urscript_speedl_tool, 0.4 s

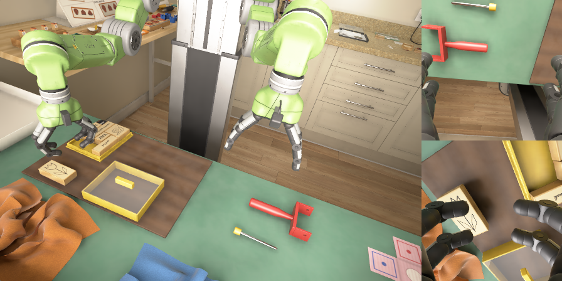R -311 483 549, 0 100 1, 75 -1 66, 43, tips 18 -30 131, 18 29 130, -18 29 131, -18 -29 131. L 163 345 451, 0 100 0, -95 0 30, 126, tips 18 74 147, 18 -74 147, -18 -74 147, -18 74 147. Base. Camera 553, 8 59 80, 99 -14 0

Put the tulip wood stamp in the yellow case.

speedl(in_tool([-0.036, -0.096, 0.013, -0.01, 0.02, -0.94]), a=5) # right
rq_move(168) # right
set_thumb([0.000, 0.000, 0.000]) # right
set_index([0.000, 0.000, 0.000]) # right
set_middle([0.000, 0.000, 0.000]) # right
set_ring([0.000, 0.000, 0.000]) # right
speedl(in_tool([0.000, 0.000, 0.000, 0.00, 0.00, 0.00]), a=5) # left
rq_move(0) # left
set_thumb([0.000, 0.000, 0.000]) # left
set_index([0.000, 0.000, 0.000]) # left
set_middle([0.000, 0.000, 0.000]) # left
set_ring([0.000, 0.000, 0.000]) # left
set_base([0.000, 0.000, 0.000])
